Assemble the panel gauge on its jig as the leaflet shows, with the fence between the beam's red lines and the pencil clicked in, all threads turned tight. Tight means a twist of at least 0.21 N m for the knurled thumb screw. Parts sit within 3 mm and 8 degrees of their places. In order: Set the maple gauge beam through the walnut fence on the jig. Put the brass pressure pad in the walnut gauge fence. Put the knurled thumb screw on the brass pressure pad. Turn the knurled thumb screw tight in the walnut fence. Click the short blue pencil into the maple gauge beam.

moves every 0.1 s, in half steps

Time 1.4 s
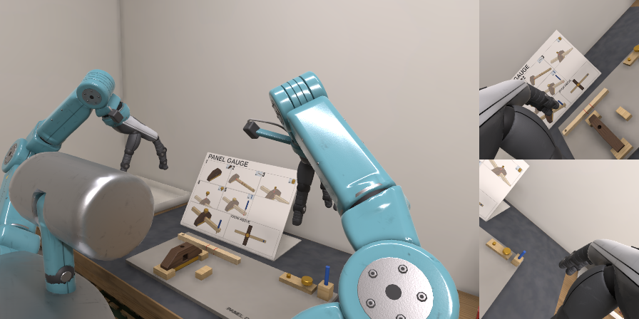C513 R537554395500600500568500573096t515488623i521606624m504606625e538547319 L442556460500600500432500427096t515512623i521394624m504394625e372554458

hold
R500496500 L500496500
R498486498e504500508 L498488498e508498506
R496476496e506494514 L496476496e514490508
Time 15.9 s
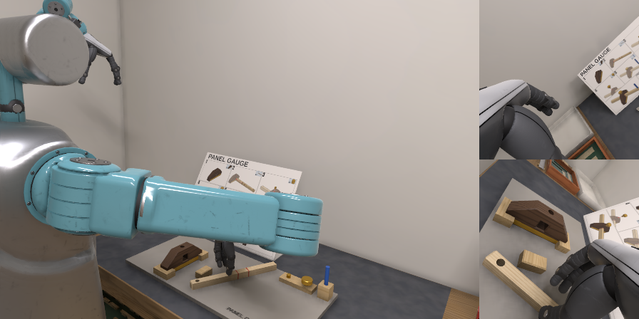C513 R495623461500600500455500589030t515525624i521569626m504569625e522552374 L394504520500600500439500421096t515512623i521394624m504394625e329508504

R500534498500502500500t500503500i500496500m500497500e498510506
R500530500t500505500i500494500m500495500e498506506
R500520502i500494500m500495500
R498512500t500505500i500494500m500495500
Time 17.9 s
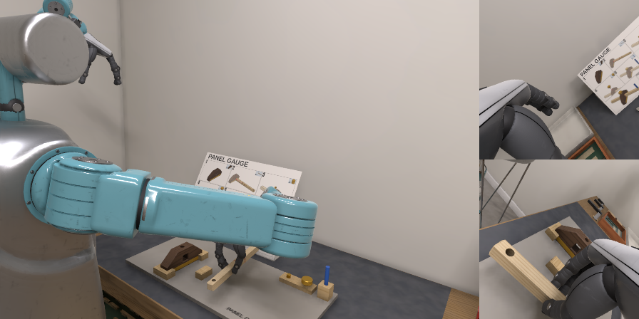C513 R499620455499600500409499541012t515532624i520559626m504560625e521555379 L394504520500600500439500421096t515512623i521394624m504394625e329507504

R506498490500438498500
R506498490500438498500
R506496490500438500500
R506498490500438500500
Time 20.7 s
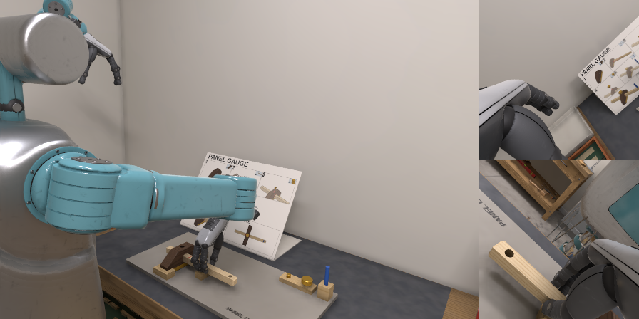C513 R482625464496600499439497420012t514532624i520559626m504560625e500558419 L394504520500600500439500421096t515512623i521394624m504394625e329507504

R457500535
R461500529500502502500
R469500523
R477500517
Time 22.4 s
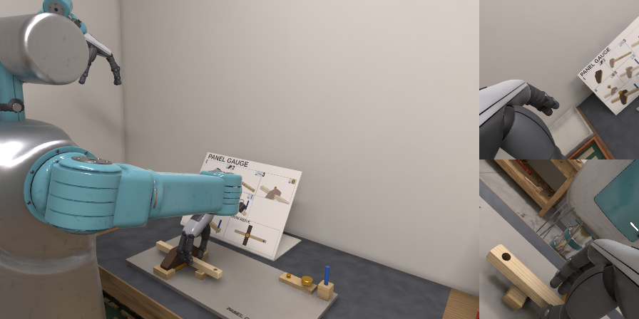C513 R473621471496600499437497422029t514524625i520568626m504568625e492558425 L394504520500600500439500421096t515512623i521394624m504394625e329507504

R506476496498562498500e553488458
R508484496498588498500m500501500e568492434
R508488496498604498500e575498416
R506490496500610498500e573500404
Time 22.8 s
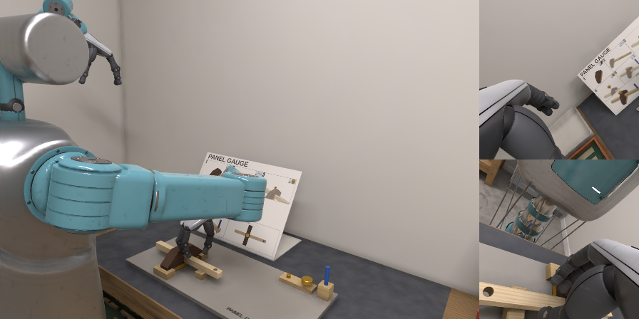C513 R475617470498600500404498470032t515523624i521570626m504570625e506556413 L394504520500600500439500421096t515512623i521394624m504394625e329507504

R508492496500610498500e565494400
R508492496500610500500e555484406
R508492496500608500500e543474415
R506494496500596500500e530468433
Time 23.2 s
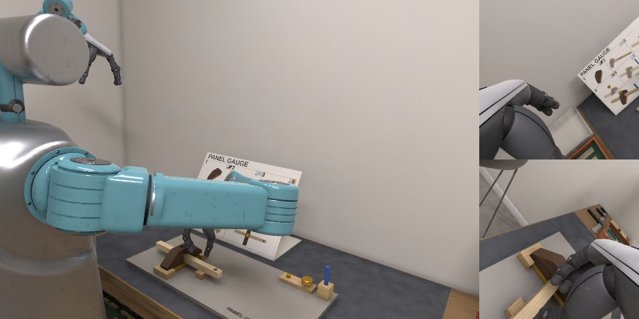C513 R477615469501600499413501549032t515523624i521570626m504570625e518553393 L394504520500600500439500421096t515512623i521394624m504394625e329508504

R504494498500584500500
R504496496500576502500
R504498496502574502500e507508468
R502498496500574502500e501546470
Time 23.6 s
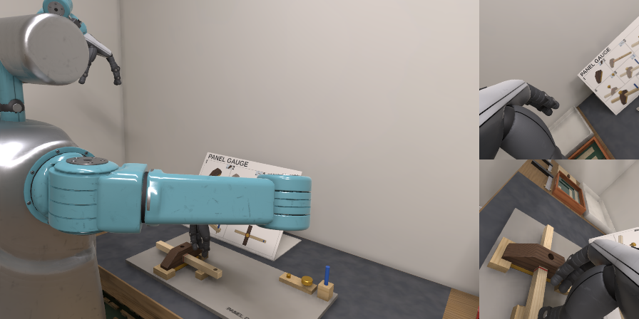C513 R478614468500600499454501589032t515523624i521570626m504570625e521549385 L394504520500600500439500421096t515512623i521394624m504394625e329507504

R504498498500580500500e493570480
R508496498500594498500e486574498
R510494498502606498500
R510494500502610498500
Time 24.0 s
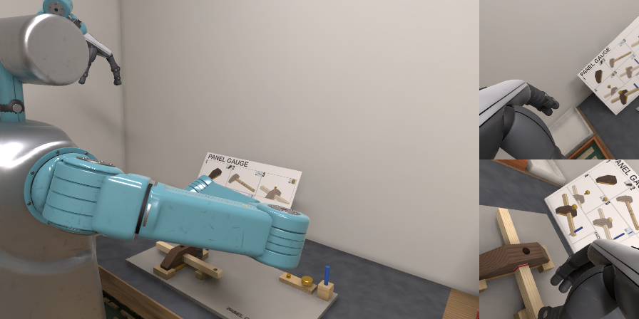C513 R479614468500600499520501598032t515523624i521570626m504570625e518563384 L394504520500600500439500421096t515512623i521394624m504394625e329508504

R508494500502598498500
R504498498500558500500
R500500498
hold
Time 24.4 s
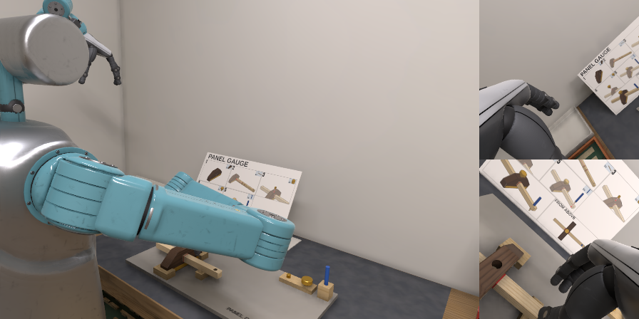C513 R480613467499600501561500579032t515523624i521570626m504570625e514568392 L394504520500600500439500421096t515512623i521394624m504394625e329508504

hold
Ri500501500
Rt500495501i500507501m500494497
Rt500483502i498519502m501482483
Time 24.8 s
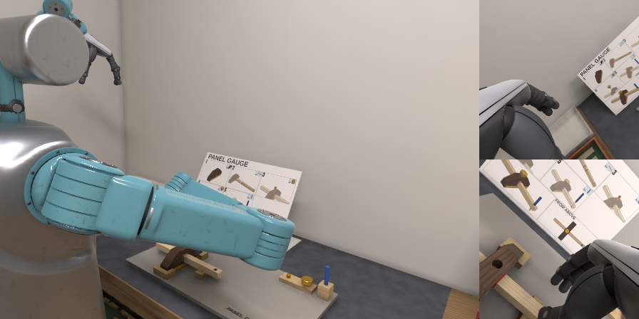C513 R480613467499600500561500579033t515523625i521572626m504569625e514568392 L394504520500600500439500421096t515512623i521394624m504394625e329508504

Rt500474501i495528500m502473463
Rt501473498i495526497m502481460
Rt500479497i496517496m501492468
Rm501499486
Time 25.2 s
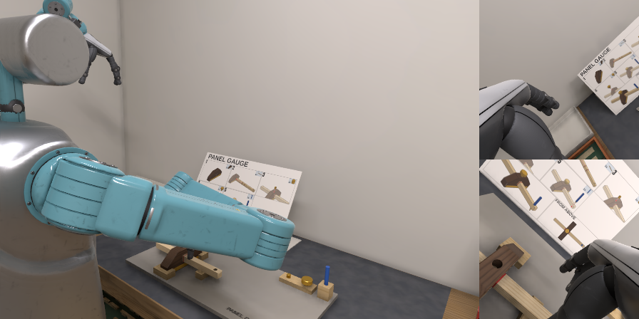C513 R480613467500600500561500579064t515494625i516603625m506544582e514568392 L394504520500600500439500421096t515512623i521394624m504394625e329508504

Rm500499494
Rm500500496
Rm500500497
R506500500t500508501i500496501
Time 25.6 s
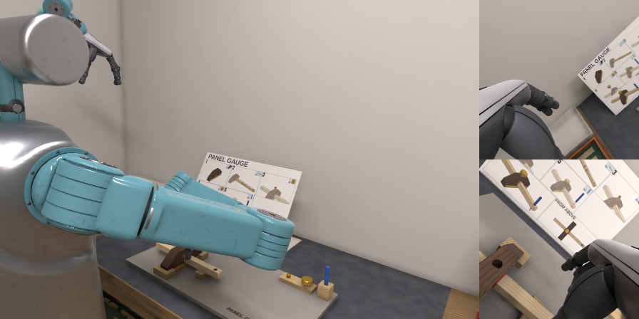C513 R480613467500600500561500579071t515488623i515605624m506543575e514568392 L394504520500600500439500421096t515512623i521394624m504394625e329508504

R524500499t500513501i500491501
R548500498t500515499i500488501e515484472
R574500496t500512495i500487496e519478459
R590502495t500511488i500487490e520478451
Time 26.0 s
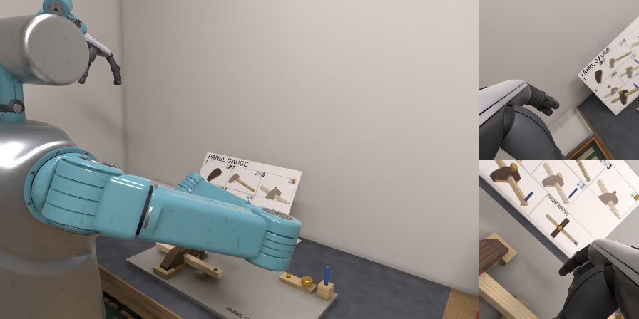C513 R489613467500600500561500579048t515504623i515592625m506543574e517565387 L394504520500600500439500421096t515512623i521394624m504394625e329507504

R600500495t501511484i501487483
R604500495t501510487i501489486
R606500495500500498500t501512492i501490492
R606500495t501511497i501490498
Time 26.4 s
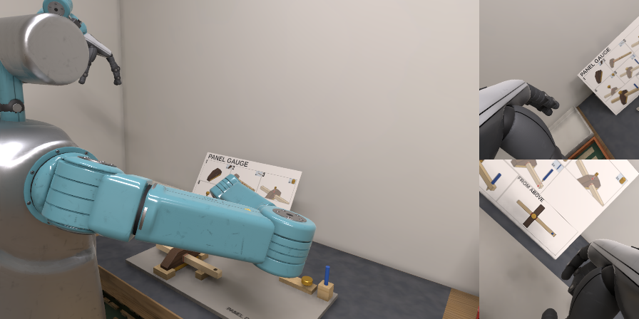C513 R509613466500600500561501579029t516516608i516577608m506543574e520561377 L394504520500600500439500421096t515512623i521394624m504394625e329507504

R606504495t501511499i500495500
R600514493i501495500
R586532489t500499500i500499499
R568548486i501495498m500500498e500502490
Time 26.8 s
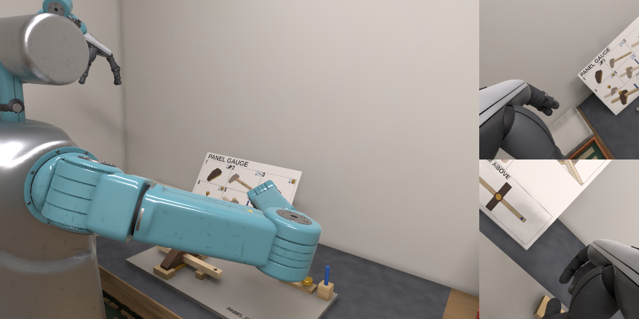C513 R533616465500600500561500579013t517527606i517569608m506543574e521560372 L394504520500600500439500421096t515512623i521394624m504394625e329507504

R548546488t500497500i500497500m500501500e498506496
R528534491t500503500m500500501
R512520496t500502499i500499500m500500501
Rt500507498i501494498m500500498
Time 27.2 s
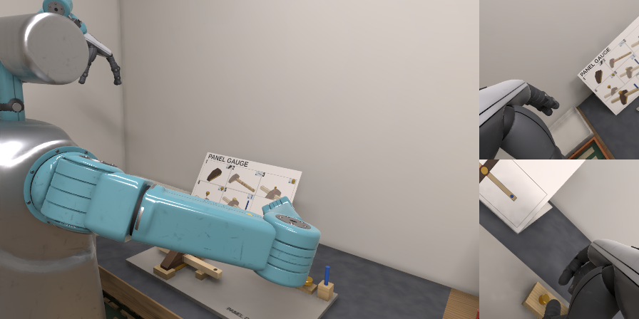C513 R540624463500600500561500579013t517527606i517566607m506543574e520562372 L394504520500600500439500421096t515512623i521394624m504394625e329507504

R500500500t500502500i500500501m500501500
Rt500502500i500498500m500500499
R500502500t500499501i499503501m500500501
R500512500
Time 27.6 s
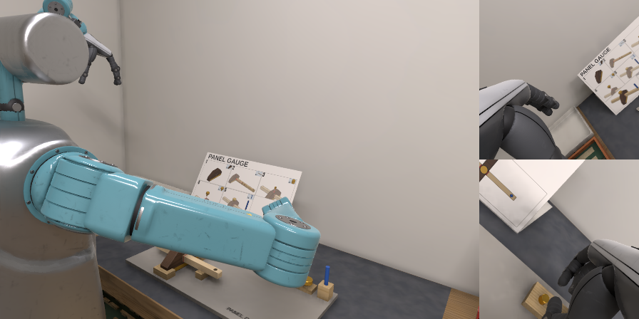C513 R540624463500600500561500579010t517529606i518564607m506544573e520562372 L394504520500600500439500421096t515512623i521394624m504394625e329507504

R498522500m500500501
R498528500
R500526500t500503500i500496500
R500522500t501505500
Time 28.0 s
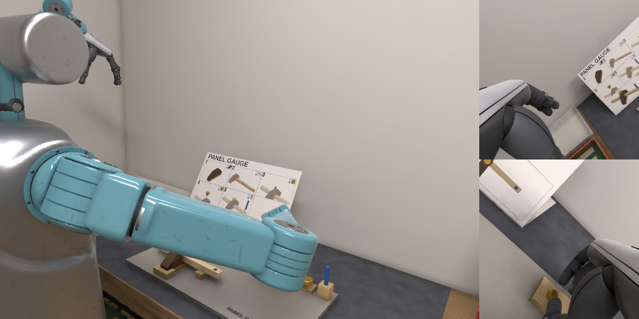C513 R540629463500600500561500579010t517529606i517565608m506544574e519564372 L394504520500600500439500421096t515512623i521394624m504394625e329507504

R500516500i501495500
Rt500503500i500495500
Ri501495500
Rt500501500i501495500
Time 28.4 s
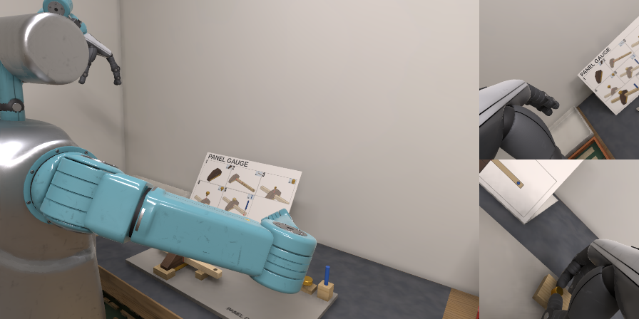C513 R540631463500600500561500579003t518534606i518560608m506544574e519565373 L394504520500600500439500421096t515512623i521394624m504394625e329507504

R500500500i500499500
Rt500500499i500499499m500500499
Rt500502498i500498498m500500497
R500498500
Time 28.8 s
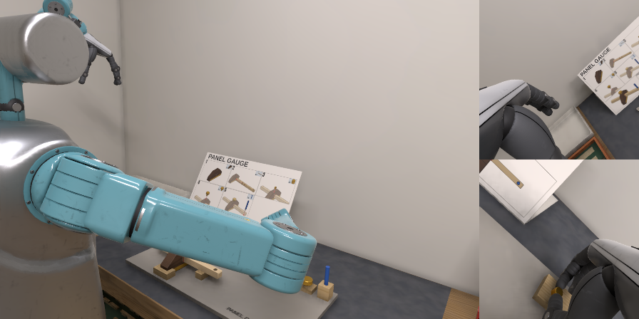C513 R540631463500600500561500579002t517533606i518558608m506544573e519565373 L394504520500600500439500421096t515512623i521394624m504394625e329507504

R500492500t501503499i501496499m500500497
R500482500m500500497
R500472500m500500497
R492464502t500503499m500500497
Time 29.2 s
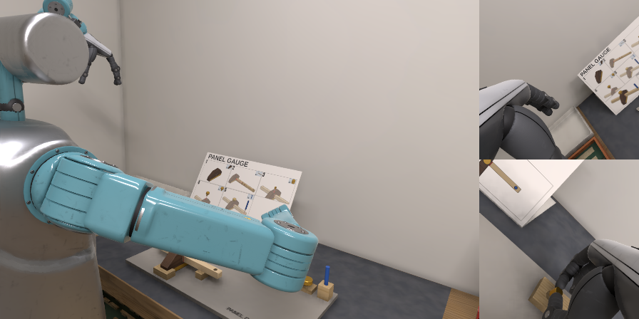C513 R540629463500600500561500579001t518534606i519557608m506544570e519564372 L394504520500600500439500421096t515512623i521394624m504394625e329507504

R472460507i500496498m500500497
R448462512
R423474518m500500497e502494514
R405484519
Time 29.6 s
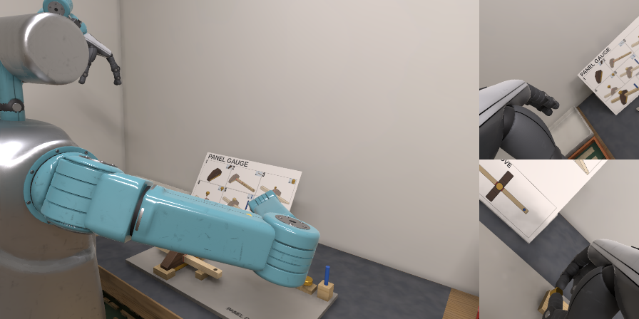C513 R532621465500600500561500579001t518534606i518557608m506544566e520562373 L394504520500600500439500421096t515512623i521394624m504394625e329507504

R399488521
R399488521
R399488521
R399486523e486510554
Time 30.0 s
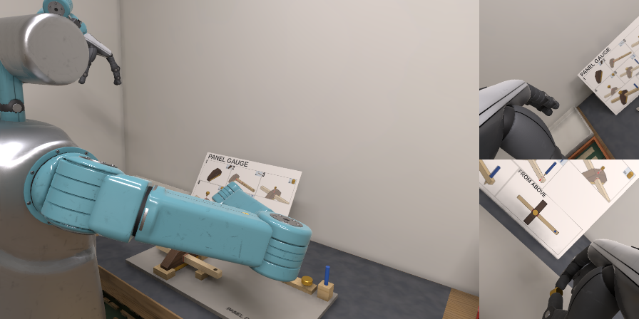C513 R510618469501600500561500579001t518534606i518557608m506544565e518565381 L394504520500600500439500421096t515512623i521394624m504394625e329507504

R399486523e482508559
R399488521e478510561
R401490519
R405492519
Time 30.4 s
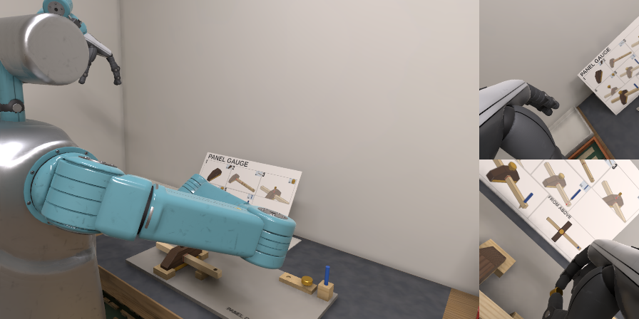C513 R486615474501600500561500579001t518534606i518557608m506544564e513567394 L394504520500600500439500421096t515512623i521394624m504394625e329507504

R419498517
R433502516
R444506514
R450508512e473506535
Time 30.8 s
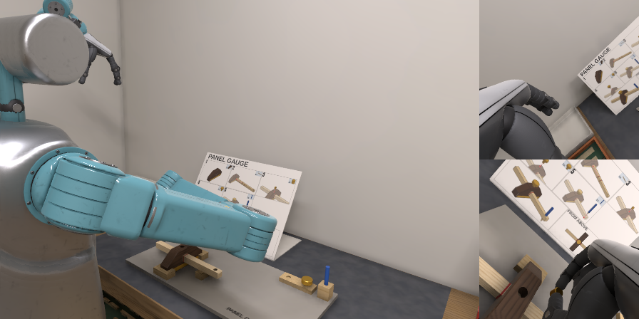C513 R472615477500600500561500579001t518534606i518557608m506544564e506571404 L394504520500600500439500421096t515512623i521394624m504394625e329507504

R458510511
R468508509
R482506503
hold
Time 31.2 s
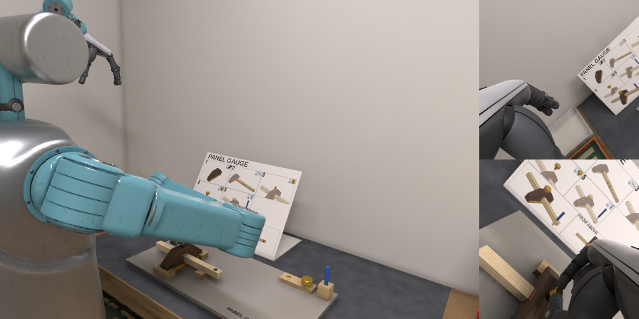C513 R464617479500600500561500579001t518534606i518557608m506544564e502572409 L394504520500600500439500421096t515512623i521394624m504394625e329507504

hold
R500504500
R500508500
R500508500
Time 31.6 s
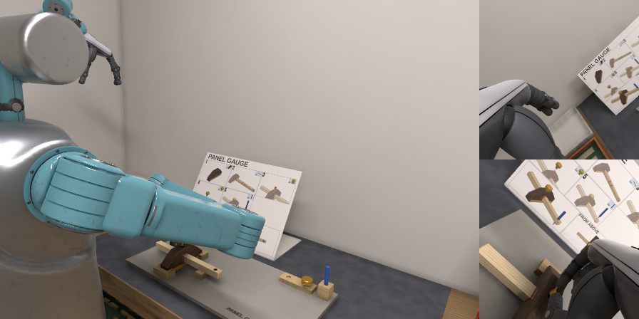C513 R464618479500600500561500579001t518534606i518557608m506544564e502572409 L394504520500600500439500421096t515512623i521394624m504394625e329507504

R502506500
R502506500
R500506500
R500506500
